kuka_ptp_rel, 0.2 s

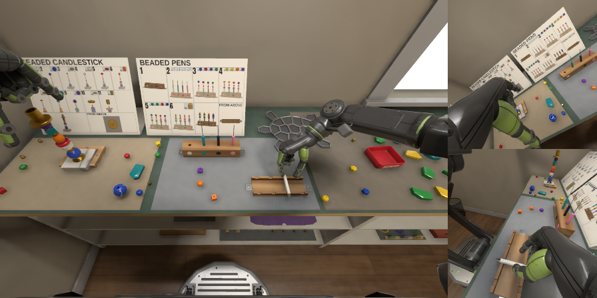R joints 88 47 -113 77 144 -73 -63, 414 -211 65, -50 4 -87, 9 100 0, 14, tips 15 26 125, 15 67 126, 7 43 74, -10 40 66, -22 39 59. L joints 15 107 24 128 103 -81 44, 340 319 367, 0 0 -100, -100 0 0, 72, tips 15 12 123, 16 -105 124, 6 -44 75, -10 -40 67, -21 -39 60. Torso joints 402. Base. Head 0 50. Camera 99 1 564, 64 0 -77, 0 -100 0

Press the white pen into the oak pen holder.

R: PTP_REL {A1 -1.68, A2 -0.15, A3 0.28, A4 -1.07, A5 -0.15, A6 0.32, A7 -1.09}
R: GRIP(13.6)
L: PTP_REL {A1 0.11, A2 -0.06, A3 0.01, A4 0.03, A5 0.02, A6 -0.11, A7 0.00}
L: GRIP(72.0)
